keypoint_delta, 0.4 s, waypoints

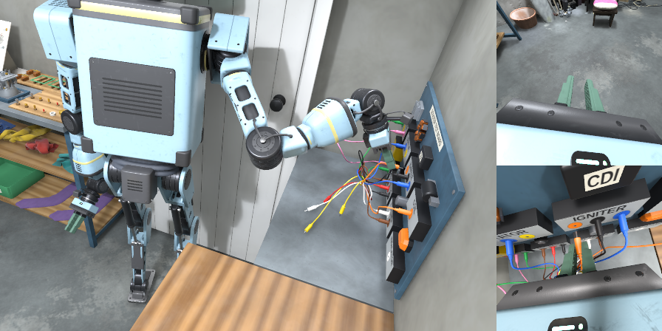R 482 536 835, 55 81 -19, -32 0 -95, 10. L -606 1094 994, -33 55 -77, -84 20 50, 22. Base. Camera 1598, 6 58 82, 99 -11 0

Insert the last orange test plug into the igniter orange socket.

R507501498497500489503500509 L500500500 B500500500
